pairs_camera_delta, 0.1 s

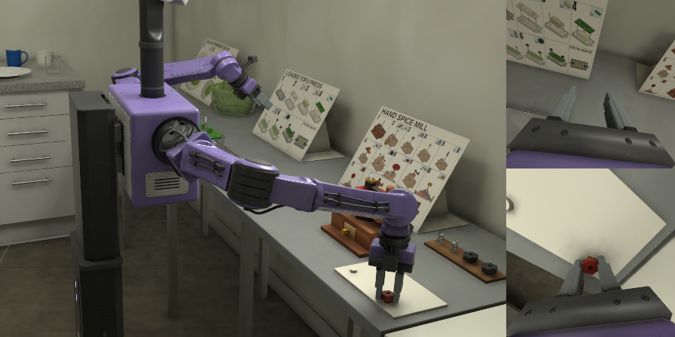R 304 284 1545, -4 95 32, 94 14 -31, 29. L 37 -226 2361, 63 54 56, 48 29 -82, 52. Base. Camera 784, 3 -95 -32

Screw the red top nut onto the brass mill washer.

R: position x=+0 y=-25 z=-5 rotation rx=+0.0 ry=-0.5 rz=-0.2 grip=-8 | L: position x=+0 y=+0 z=+0 | base forward=+0 left=+0 turn_left=+0.0
